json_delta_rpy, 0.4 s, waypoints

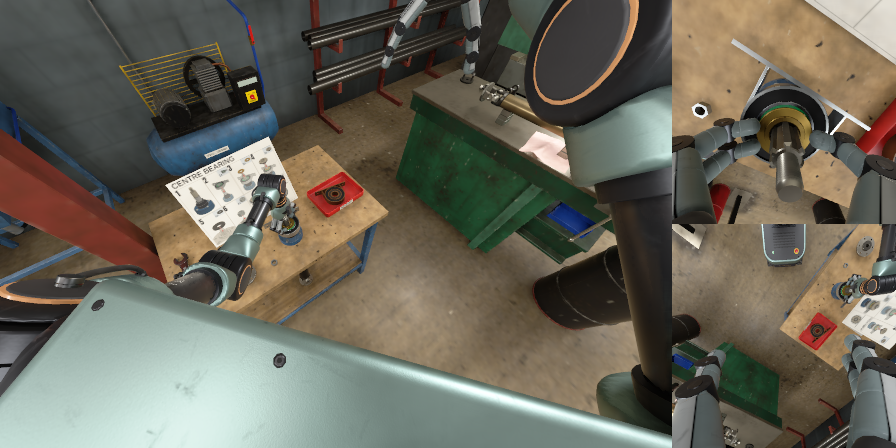R 622 -29 674, 0 0 -100, 0 100 0, 126, tips 0 -75 146, 12 74 147, -12 74 147. L 551 330 97, 4 0 -100, 98 -19 4, 48, tips 0 34 132, 12 -31 131, -12 -31 131. Base. Camera 124 18 857, 52 13 -84, 24 -97 0

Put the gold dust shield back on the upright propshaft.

{"right": {"position": {"x": -0.3, "y": 0.4, "z": 0.2}}, "left": {"position": {"x": -0.4, "y": 0.4, "z": 0.4}, "grip": 0.39, "thumb": {"thumb_x": 0.0, "thumb_y": 2.1, "thumb_z": 2.0}, "index": {"index_x": 0.0, "index_y": -1.5, "index_z": 0.5}, "middle": {"middle_x": 0.0, "middle_y": -1.5, "middle_z": 0.5}}, "base": {"forward": -0.1, "left": 0.1, "turn_left": 0.0}}
